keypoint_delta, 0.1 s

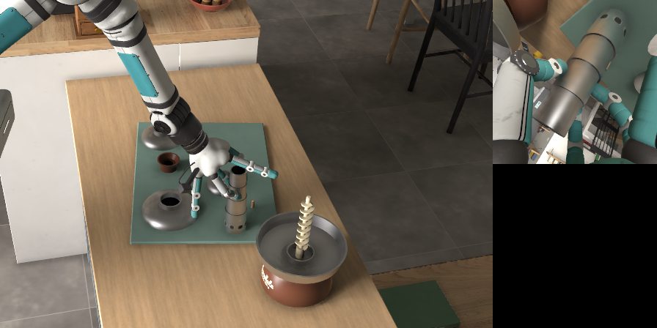R 50 1121 1281, 61 79 1, -1 0 100, 39, tips 0 -28 146, 110 -35 132, 16 23 146, -15 22 146, -107 -35 134. Base. Camera 2039, 4 63 77, 100 -6 0

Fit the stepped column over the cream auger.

R502478499500500515501500483t500522488i494502505m489483490r511484490l505502504
